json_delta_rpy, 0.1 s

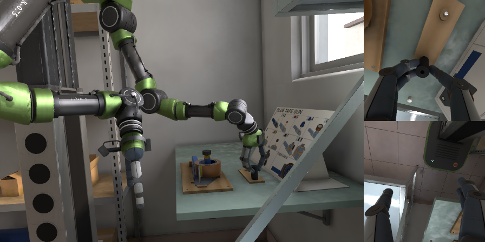R 182 -220 106, 0 0 -100, -26 96 0, 126, tips 0 -75 146, 12 74 147, -12 74 147. L 591 56 54, 0 0 -100, 96 28 0, 17, tips 0 16 146, 12 -18 147, -12 -18 147. Base. Camera 297 -811 338, 3 99 -10, 100 -3 -6

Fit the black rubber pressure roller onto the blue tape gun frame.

{"left": {"grip": 0.01, "index": {"index_x": 0.0, "index_y": 1.1, "index_z": -0.6}, "middle": {"middle_x": 0.0, "middle_y": 1.1, "middle_z": -0.6}}}
